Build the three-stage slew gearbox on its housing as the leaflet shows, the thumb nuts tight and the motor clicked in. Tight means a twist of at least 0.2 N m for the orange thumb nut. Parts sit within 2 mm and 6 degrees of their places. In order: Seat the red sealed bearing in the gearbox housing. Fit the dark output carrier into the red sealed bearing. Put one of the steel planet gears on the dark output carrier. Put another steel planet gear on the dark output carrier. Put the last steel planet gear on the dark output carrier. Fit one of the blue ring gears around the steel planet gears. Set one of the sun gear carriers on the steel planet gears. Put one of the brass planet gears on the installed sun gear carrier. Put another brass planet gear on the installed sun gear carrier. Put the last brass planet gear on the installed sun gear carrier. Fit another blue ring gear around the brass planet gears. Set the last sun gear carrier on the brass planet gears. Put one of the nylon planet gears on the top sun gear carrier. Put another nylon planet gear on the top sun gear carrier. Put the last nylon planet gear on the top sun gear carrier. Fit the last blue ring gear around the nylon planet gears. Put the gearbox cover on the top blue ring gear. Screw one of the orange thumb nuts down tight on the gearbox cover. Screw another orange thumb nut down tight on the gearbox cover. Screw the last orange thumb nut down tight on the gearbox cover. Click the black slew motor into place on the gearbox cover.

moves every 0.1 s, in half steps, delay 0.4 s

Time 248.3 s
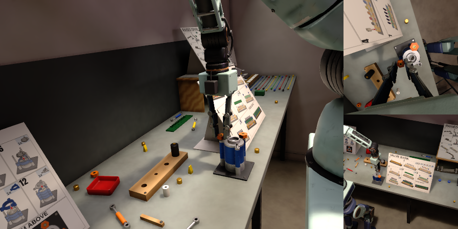C518 R527571413499600499571500429025e506449346

R504500500501614497500
R504500500501612497500
R504500500501612497500e462550493
R504500500501604494500
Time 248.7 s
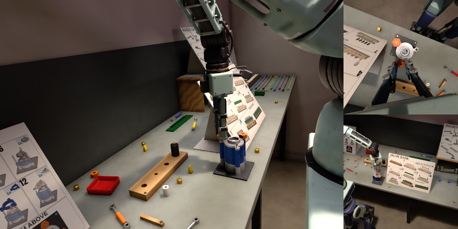C518 R527571413499600498495498400025e497457344

R504500500500566496500
R504500500501524497500
hold
hold
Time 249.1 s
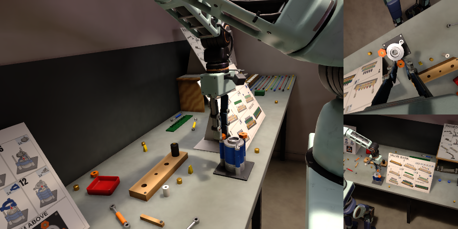C518 R527571413499600498423498436025e489467343

R504500500501500497510
R504500500501500497508
hold
R500500500500500500500
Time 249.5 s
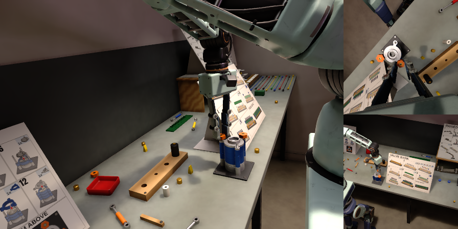C518 R527571413499600498412499452025e487471342

R500500500500476500500
R500500500498432501500
R500500500498400501500e524464504
R498498501498390501500
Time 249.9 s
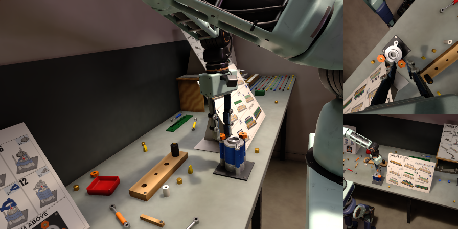C518 R528571413500600499412499452033e486471342

R500498500498390501500
R500498500498390501500e536456506
R500500500498390501500
R499500498498392501500
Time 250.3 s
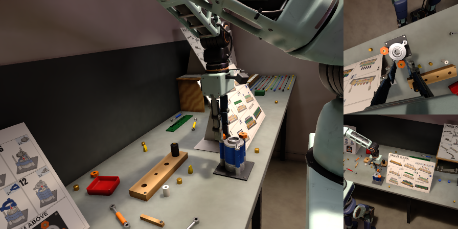C518 R528571413500600498449499414033e490466343

R500498500498390501500e541460510
R500500500498390501500
R498500501498392501500
R498500501498392501500e544466510
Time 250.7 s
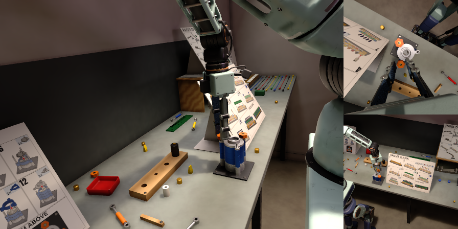C518 R527571413500600498528498404033e497457344

R500498500498390501500
R500500500498392501500
R500500500499390503500e545474512
R500500500499390503500
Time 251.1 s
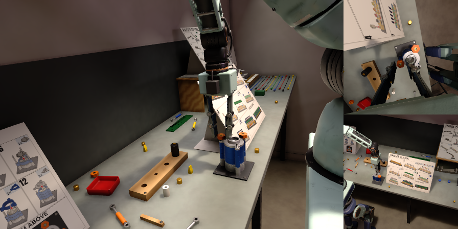C518 R527571413500600498589499455033e507448347

R500498500500392500500
R500498500500392500500
R499500498498390501500e533486512
R500500500498390501500
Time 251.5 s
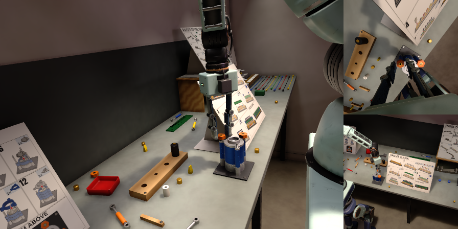C518 R528571413500600498594501535033e517442350

R498500501498390501500
R500500500498390501500
R500500500500390500500
R500500500500392500500e523494507
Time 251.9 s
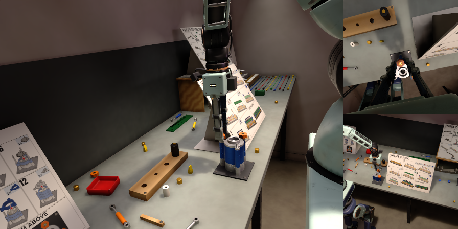C518 R528570413500600498538501592033e526438352

R499500498498392501500
R499500498498392501500
R500500500499416503500
R500500500499460503500
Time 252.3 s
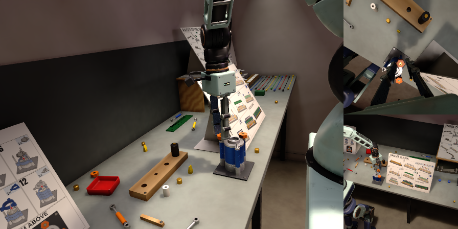C518 R528570413501600499458501591033e533436355

R498500501500490500500
hold
R500500500
R502500499500500500477
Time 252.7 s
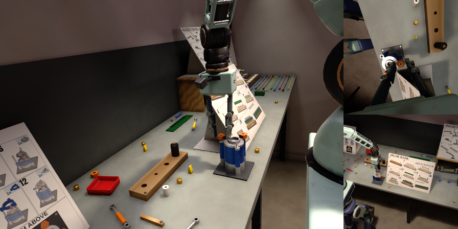C518 R528570413500600498410501544033e538435357

hold
hold
hold
hold
